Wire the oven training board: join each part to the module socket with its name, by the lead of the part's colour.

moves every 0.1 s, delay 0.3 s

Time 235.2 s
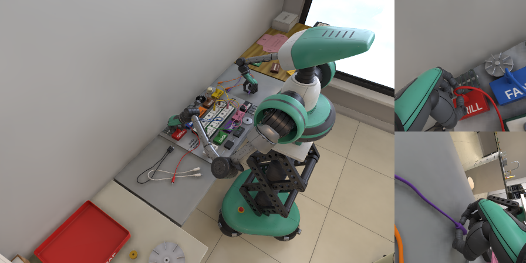C548 R592777579482590460591501459003t518533607i519558607m507545563r490543556l478542551e643698573 L475763489501600503589501454000t517463604i519444606m507456566r490460559l479460554e532728399

R500477501500503503500t500507497i501492496 L499500497t499512502i498487501r500500505l500501504
R501477501501506507500 L497497494t500505502i499495502m500500504l501502504
R503479501501509512500t500509496i502491495 L496490492t500507501i499495501m500500505r500500502
R504480501500511515500t500508496i502492495 L496482490r500500502l500500502
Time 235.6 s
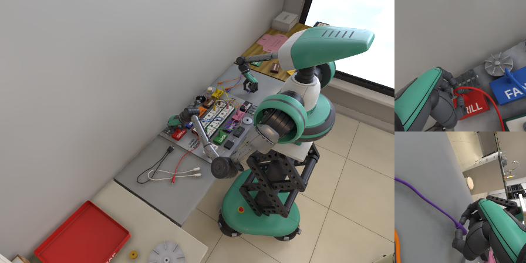C548 R592772579481590460591501459002t518534607i519558608m507545563r490543556l478542551e646696574 L475763489501600503589500454001t517465605i518441606m507457568r490459561l478460555e532728399

R504477502500512516500t500510495i502490494 L494474484t500503500r500500502
R503472503500512517500t501511495i502489493 L493469476499499501500r500500502
R503465504499512517500t501513494i502487492 L492471467495495501500l500500501
R503459504499512517500t501514493i502486491 L494479460492492502500e495485479
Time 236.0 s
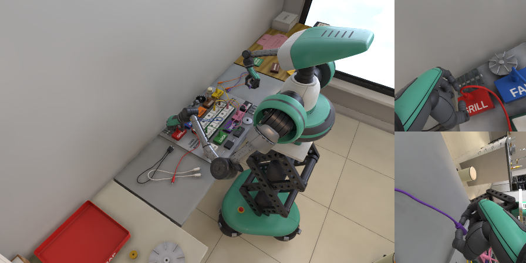C548 R592763580461585465584516447002t518534606i519558608m507545563r490543556l478542551e660689574 L473758486501600503589500454014t517474606i517433608m507457574r490459564l479462558e531725396

R503453505498512516500t502515492i501485490 L497493455490490502500
R503450506498512516500t502515492 L500505451490490502500
R502446506498511515500 L502513450490490502500
R502445506498511514500 L504516450490490502500
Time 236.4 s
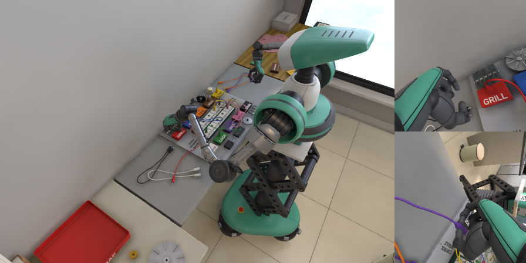C548 R592748582438574474567534434002t518535606i520558608m507545563r490543556l478542551e675678570 L470748472499600496592499460014t517474606i517432608m507457574r490459566l478461559e529720387

R502444506497511514500 L505514450490490502500
R502444507497511514500e521485484 L505511449491490502500
R502444507497510513500 L505508449492490502500
R502445507497510513500 L505508449492490501500
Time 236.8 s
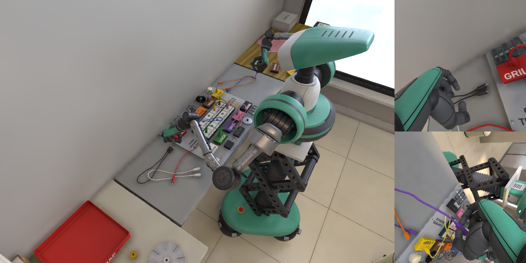C548 R592729584422561483550543425002t519535606i518557608m507545563r490543556l478542551e683670565 L471753454497599484596498473014t517474606i517432608m507457574r490459566l478461559e533717378

R502446507497511512500 L505512450491490501500
R501445507497512512500 L504517454490489501500
R501445507496511512500 L503522464489487501500
R501445507496511512500 L502524475489487501500
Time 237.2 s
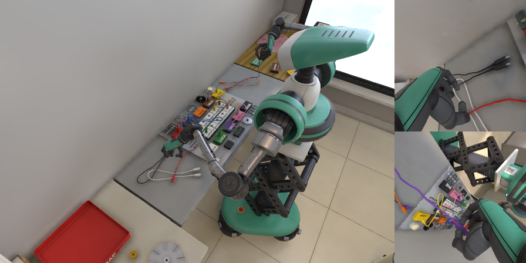C548 R593706587411545494530548417002t519535606i518557608m507545563r490543556l478542551e691664559 L472757432498596472599499487014t517474606i517432608m507457574r490459566l478461559e537709366

R501445508496512512500 L502521488492491501500
R501445508496512512500 L501516496496496500500
R501444508496512512500e507503493 L500508500
R501444508496513511500
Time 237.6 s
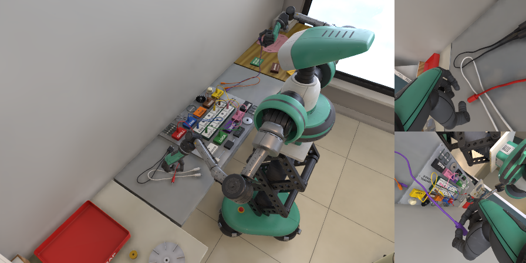C548 R593683591405530507508547412002t519535606i518557608m507545563r490543556l478542551e696661553 L473765417502591459600499504014t517474606i517432608m507457574r490459566l478461559e539708363

R501444509496513511500 L500500500
R501445509496513510500
R500445509496513510500
R500445509497514510500
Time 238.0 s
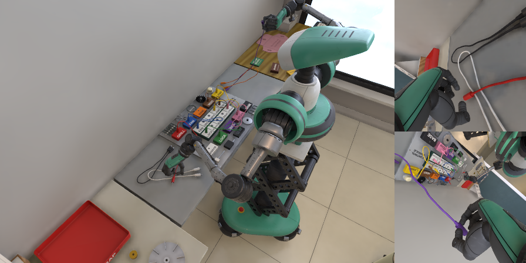C548 R593657595404515525483541410002t519535606i518557608m507545563r490543556l478542551e699661549 L473769416504590456600500507014t517474606i517432608m507457574r490459566l478461559e540711365

R500445509496515511500
R501445508496516511500
R500447508496516511500
R500451508496517510500
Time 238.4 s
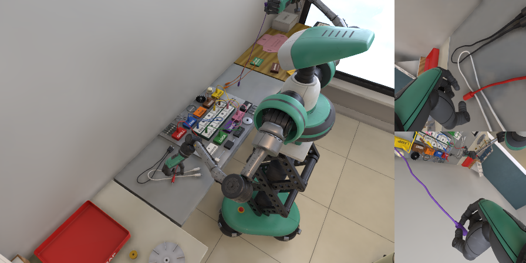C548 R594635600410504542461533414002t519535606i518557608m507545563r490543556l478542551e699659549 L473769416504590456600500507014t517474606i517432608m507457574r490459566l478461559e540711365

R499458507496517510500
R499463506496518510500
R499470504497518510500
R499475503497518509500
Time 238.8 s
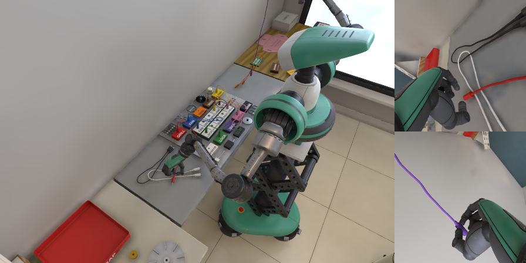C548 R594614604422495562438521424002t519535606i518557608m507545563r490543556l478542551e698654548 L474769416503590456600500507014t517474606i517432608m507457574r490459566l478461559e540711365

R499482501498518509500
R498488501498517508500
R498494499498514507500t500515492
R498497499499510505500
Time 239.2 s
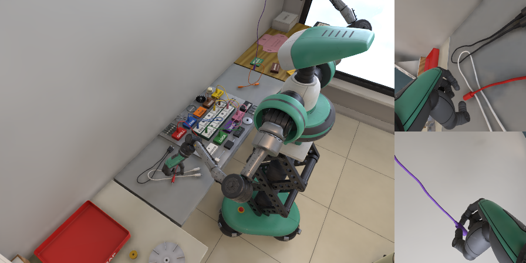C548 R594603607438490578421510439002t519535606i518557608m507545563r490543556l478542551e699646542 L474769416503590456600500507014t517474606i517432608m507457574r490459566l478461559e540711365

R499499500
R500500501500502501500
hold
hold
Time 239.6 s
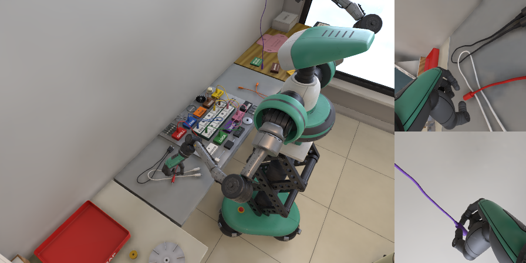C548 R594600607457487589410500457002t519535606i518557608m507545563r490543556l478542551e700634529 L473769415504590456600500507014t517474606i517432608m507457574r490459566l478461559e540711365

hold
R500510499497500501500
R499522500492500503500
R499535501487500506500
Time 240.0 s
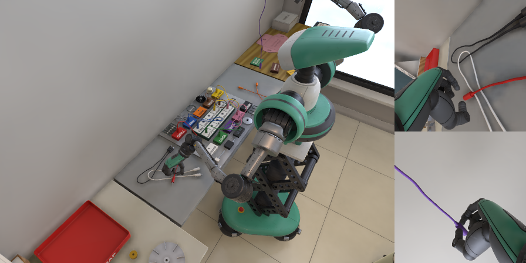C548 R594600608458487590409499458002t519535606i518557608m507545563r490543556l478542551e700634529 L474769416504590456600500507014t517474606i517432608m507457574r490459566l478461559e540711365

R498543501483499507500
R497550500482499507500t499511495i503488492m500500499
R496554499482498507500t498509496i502489493
R494555498482498507500t499510495i503488492
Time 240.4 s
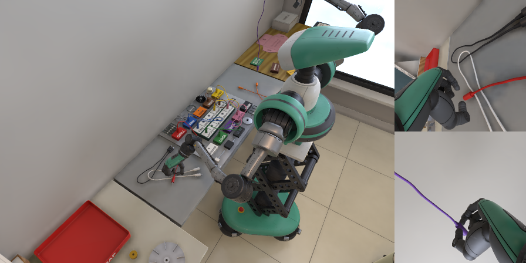C548 R594608608459494591410491458002t519535606i518557608m507545563r490543556l478542551e701636528 L473769415504590456600500507014t517474606i517432608m507457574r490459566l478461559e540711365

R492555496482498506500t500512494i503487491
R490555494483497506500t500510495i502488492
R489553491483496506500t500509496i502489493
R486546488482496506500t500505498i498493495
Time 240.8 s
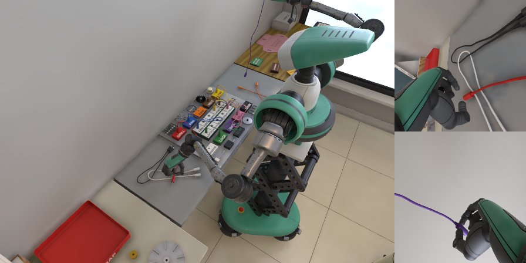C548 R592629607456511589413471461002t517534606i518558608m507545562r490543556l478542551e704642529 L474769416504590456600500507014t517474606i517432608m507457574r490459566l478461559e540711365

R483538486481496505500t502506498i496493495
R480531482481495504500t502506498
R478528479481494504500
R475528476481493504500
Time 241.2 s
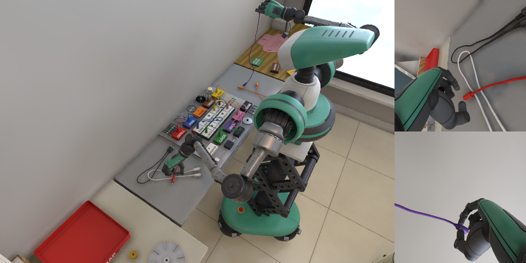C548 R587653603449530581419452467002t516534606i518557608m507545562r490543556l478542551e706652535 L474769416504590456600500507014t517474606i517432608m507457574r490459566l478461559e540711365

R473530473481493504500
R471533471481493503500
R471534469482493502500e485509524
R470535468482492501500e482510526
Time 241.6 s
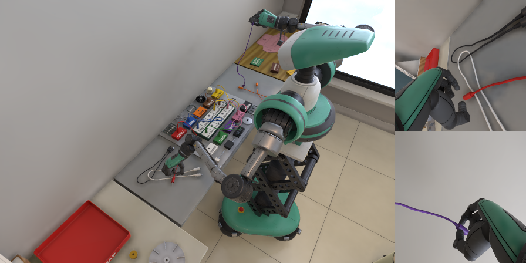C548 R577665593441546566425439474002t516534606i518557608m507545562r490543556l478542551e703655542 L473769415504590456600500507014t517474606i517432608m507457574r490459566l478461559e540711365

R471535468483492500500e479513527
R471535468483492499500e477515528
R472534467483492498500e475517527
R472534466484492498500e473519526
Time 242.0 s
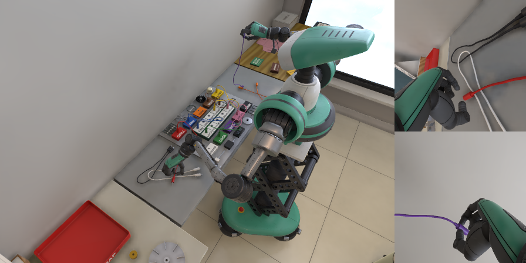C548 R566678582434557549428432482002t516534606i518557608m507545562r490543556l478542551e698658550 L474769416504590456600500507014t517474606i517432608m507457574r490459566l478461559e540711365

R472534466484492497500 Le498498500
R473535466484492496500t502507497
R473533466484492495500m500500501
R474535465485493493500
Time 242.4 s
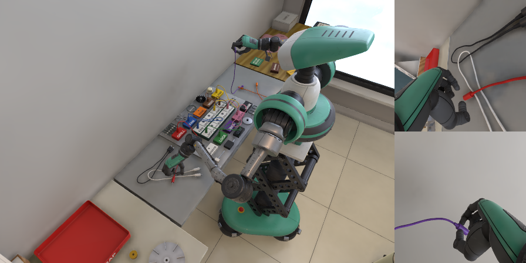C548 R554692568431567527429430491002t516534606i518557608m507545562r490543556l478542551e688665561 L474769416503590456600500507014t517474606i517432608m507457574r490459566l478461559e540711365

R474534464485493492500t502508497i502491494
R474534463485493491500t502510496i502490493
R474534463484494491500t502512495i503488492e461527509
R475533463485494490500t502513494i503487492e459523506
